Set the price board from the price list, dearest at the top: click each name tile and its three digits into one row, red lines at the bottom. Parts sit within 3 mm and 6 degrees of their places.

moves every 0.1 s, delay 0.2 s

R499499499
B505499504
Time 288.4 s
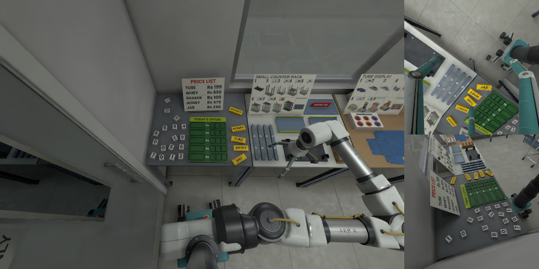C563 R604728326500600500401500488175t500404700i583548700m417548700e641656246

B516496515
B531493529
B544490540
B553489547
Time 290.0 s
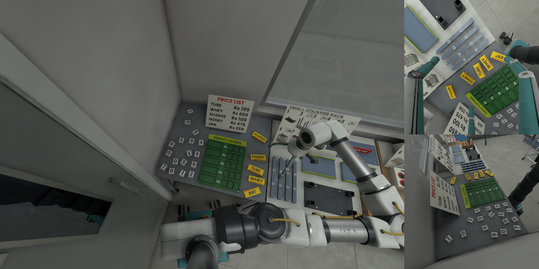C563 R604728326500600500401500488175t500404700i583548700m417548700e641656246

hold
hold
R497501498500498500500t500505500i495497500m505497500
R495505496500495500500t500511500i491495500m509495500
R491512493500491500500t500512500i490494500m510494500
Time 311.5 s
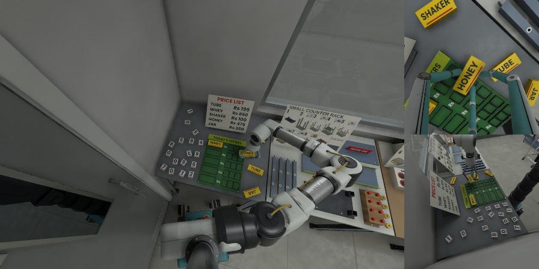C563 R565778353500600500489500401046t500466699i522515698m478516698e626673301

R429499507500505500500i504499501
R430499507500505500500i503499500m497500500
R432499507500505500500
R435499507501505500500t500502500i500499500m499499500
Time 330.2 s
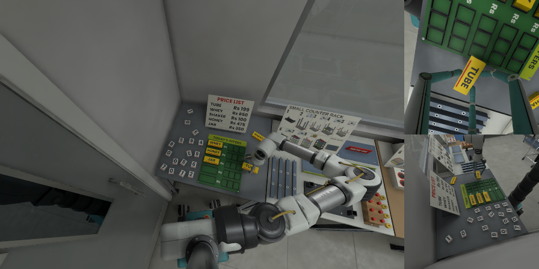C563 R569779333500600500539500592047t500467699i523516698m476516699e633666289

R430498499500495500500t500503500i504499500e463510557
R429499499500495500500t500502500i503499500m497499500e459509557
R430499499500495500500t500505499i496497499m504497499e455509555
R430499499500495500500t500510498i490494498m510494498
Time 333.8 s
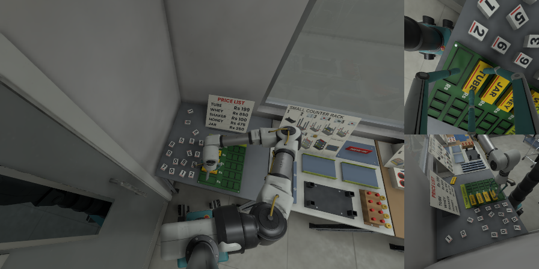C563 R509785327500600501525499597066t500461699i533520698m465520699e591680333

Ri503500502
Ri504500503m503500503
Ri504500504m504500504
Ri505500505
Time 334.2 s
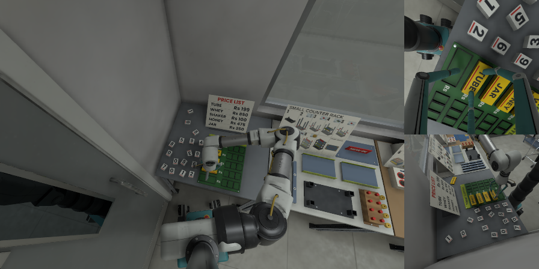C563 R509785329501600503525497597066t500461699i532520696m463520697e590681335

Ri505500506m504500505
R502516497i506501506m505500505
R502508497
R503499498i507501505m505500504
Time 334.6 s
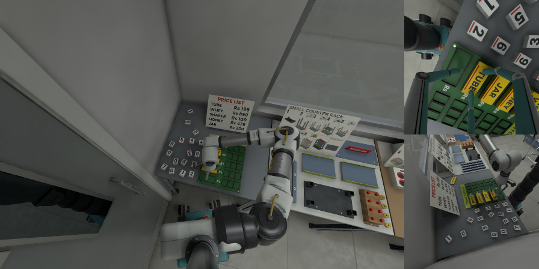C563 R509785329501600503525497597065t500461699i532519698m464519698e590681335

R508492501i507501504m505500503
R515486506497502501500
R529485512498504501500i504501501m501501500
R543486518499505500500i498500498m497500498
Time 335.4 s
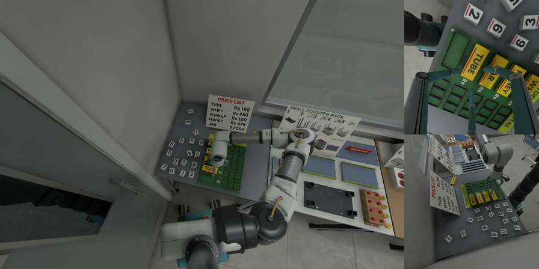C563 R524780333500600500530500595066t500461699i535520701m467520700e608674323

R566498533500508500500
R566499535500508499500
R565499536500508499500
R564498538501508499500
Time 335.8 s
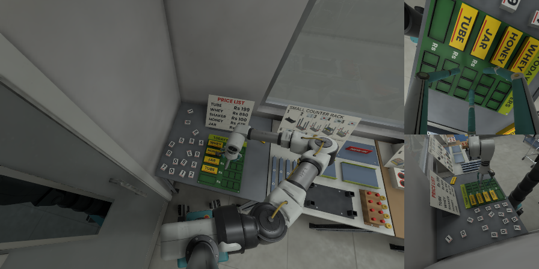C563 R544779344500600500538500592066t500461699i534520700m466520700e620670311

R563498540501508500500
R562499541501507500500
R561499543500507500500e507497490
R559499545500507499500
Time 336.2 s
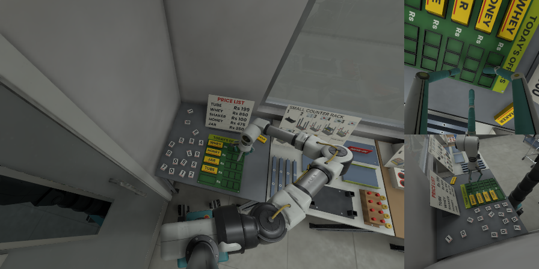C563 R564779357500600500546500589066t500461699i534520700m466520700e625669303

R557498549500508499500
R553498552501508499500
R548498554501508500500
R543499554501507500500
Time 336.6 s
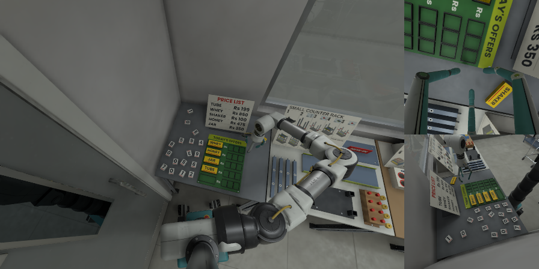C563 R583779371500600499553501585066t500461699i534520700m466520700e625668304

R533503550501506500500
R524508542501505499500
R514512529501504499500
R507514517501503499500
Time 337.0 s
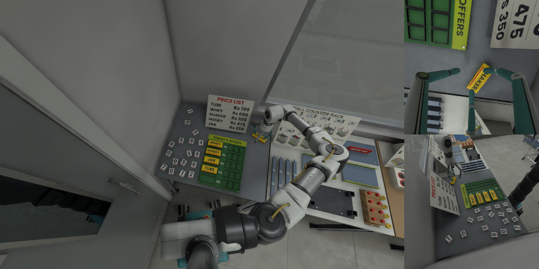C563 R596780388499600499559501581066t500461699i534520700m466520700e619671311

R502512507
R500508503
R499504500
hold
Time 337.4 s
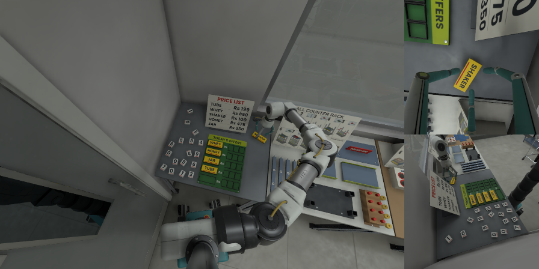C563 R599784394500600499562500579066t500461699i534520700m466520700e615674314

hold
hold
R498503498
R498507498500501500500
R497510498
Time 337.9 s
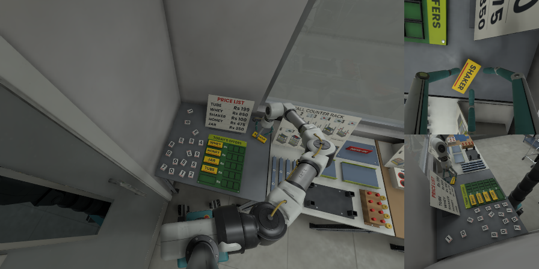C563 R599785394500600500562500579066t500461699i534520700m466520700e615675314

R498510498
R498508498
R498505498t500502500i497499500m503498500
R498502500t500505500i496497500m504497500
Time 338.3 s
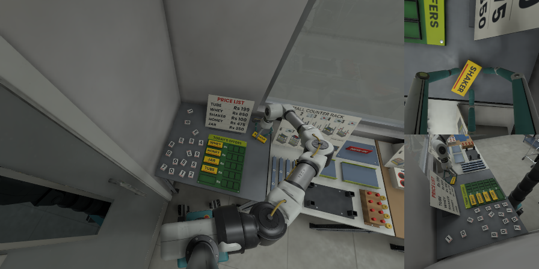C563 R599789394500600500563500578066t500461699i534520700m466520700e614677315

Ri496497500m505497500
R498497500t500504500i496498500
R498495499t500511498i485492497m515492497
R498489499t500524494i470483490m530483490
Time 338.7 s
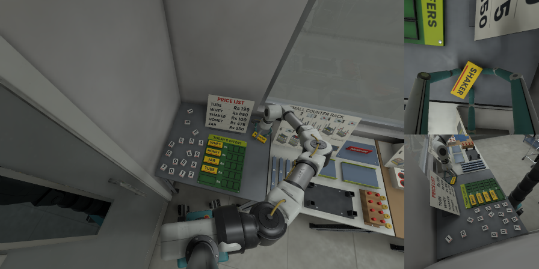C563 R598790394500600500563500578057t500465699i531517700m470517700e613677315

R498482498t500529491i466479487m534479486
R493474494500498500500t500520495i486486495m514485494e507486495
R486468488500497500500t500514497i509490501m492489501
R472471477500495500500t500511498i518493504m483492504
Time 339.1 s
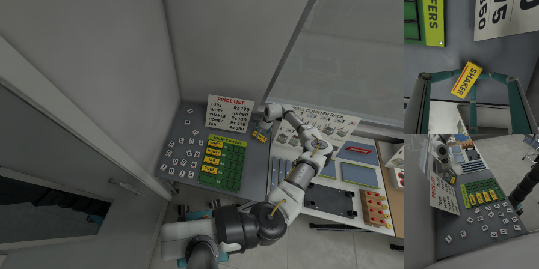C563 R598787394500600500563500578030t500467699i507514694m493514694e615675314

R460478467500494500500t500508498i518495503m483495503
R450487460500493500500t500507499i513497502m486497502
R446493457500493500500t500505499i508498501m492498501
R444496455500494500500t500504500i506499501m494499501
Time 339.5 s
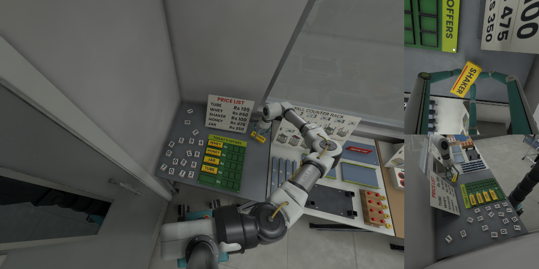C563 R589779388500600501558499581044t500465699i521514698m480514698e619669310

R444497455499494500500t500503500i502500500m498500500
R444498455499493500500t500502500i501501500e499497502
R444499455499493500500i501500500m498500500
R443499455500493500500m499499500
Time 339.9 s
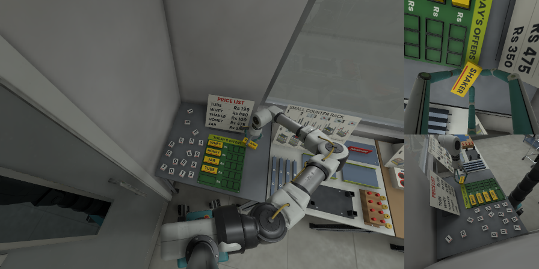C563 R572778374500600501552499585050t500465699i526516699m475515699e621668309

R443498455500493501500t500504500i499497500m501498500
R444498455500493501500t500506499i496496499m505496499
R444498455499493500500
R443499455499493500500t500504499i499497499m502497499
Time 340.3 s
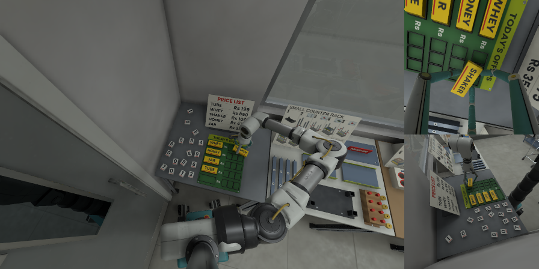C563 R555778361500600501546499589049t500466700i525516699m475516699e618668312

R443499456499494500500i500499500m500498500e479504522
R444499456500494501500t500502499i501500500m499499500
R444499455500493501500i502500500m498499500
R444499455500493501500t500501500m498499500
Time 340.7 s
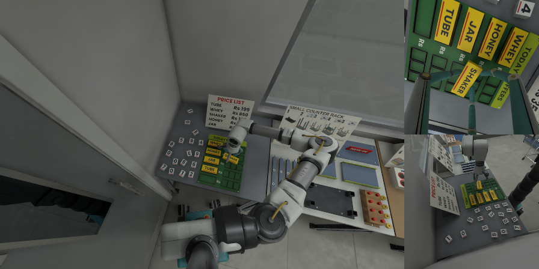C563 R537778347500600500539500592049t500466699i525516699m476516699e612670319

R444499456500493500500t500503500i499498500m501498500
R445499457499493500500t500507499i493494498m507495498
R448499458499494500500t500512498i488491497m513492497e456511527
R453502462500495500500t500510498i492494498m508494498
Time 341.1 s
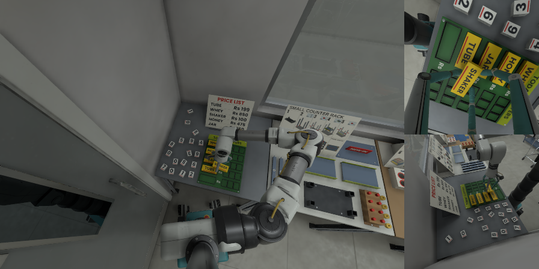C563 R520779333500600500532500595050t500466699i526516699m475516699e600674328

R461504468500495500500t500507499i499498500m502496499
R472507477t500504499i504499501m497497500
R482509485500497501500t500503500i505499501m496497501
R490509491t500502500i505499501m495497501
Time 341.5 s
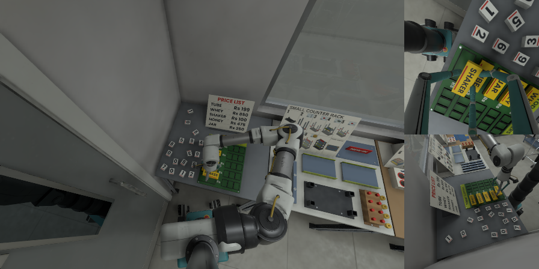C563 R506780322500600500526500596045t500466699i522515698m479516698e587678335

R495506495t500502500i505499501
R498503498t500502500i504499500m496499500
Rm497500500
Rt500501500i502499500m498501500
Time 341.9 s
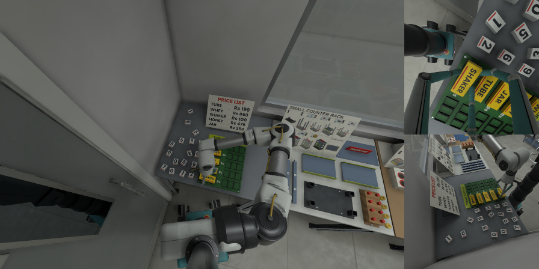C563 R503782319500600500524500597050t500465700i526516699m475515699e585680336

Rt500502500i499499500m501499500
Rt500503499i496498499m503499499
Rt500504499i494497499m504498499
R499499499500500499500t500504499i496498499
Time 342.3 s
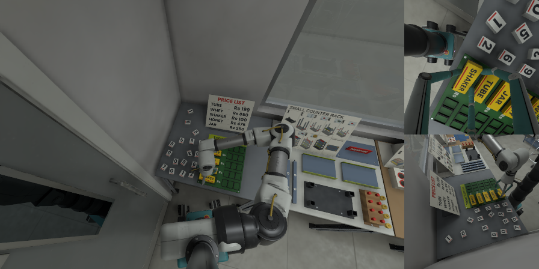C563 R503783320499600500524500597050t500466699i527516699m475515699e585680336

R499496499i498498500m501499500
R500492499t500503500i500499500m500499500
R505486498t500502500
R513483497t500501500
R527485494m499501501
